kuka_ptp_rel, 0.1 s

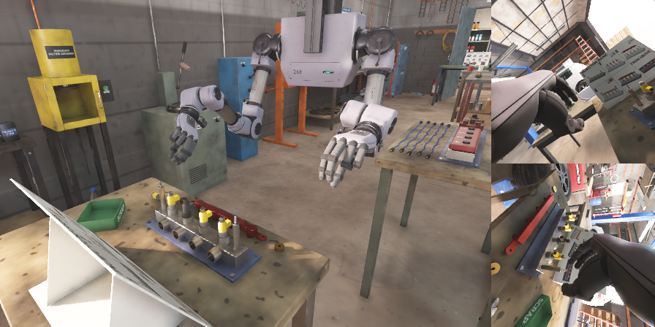R joints 20 2 109 20 -77 -74, 615 -255 185, 62 -31 -72, 44 90 0, 40, tips 15 20 124, 23 74 125, 5 75 126, -11 40 66, -27 38 59. L joints 16 2 111 17 -53 -12, 631 232 225, 60 -13 -79, -77 18 -61, 36, tips 15 -22 124, 23 -72 125, 5 -72 125, -11 -40 66, -27 -37 59. Torso joints 527. Base. Camera 1199 363 495, -79 -48 -38, -51 86 -3

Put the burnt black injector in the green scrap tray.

R: PTP_REL {A1 0.00, A2 0.06, A3 0.00, A4 0.04, A5 0.00, A6 0.01}
R: GRIP(39.8)
L: PTP_REL {A1 0.00, A2 -0.06, A3 -0.01, A4 -0.03, A5 0.00, A6 -0.02}
L: GRIP(35.4)
SET_base({forward -0.5, left -8.8, turn_left 2.92})
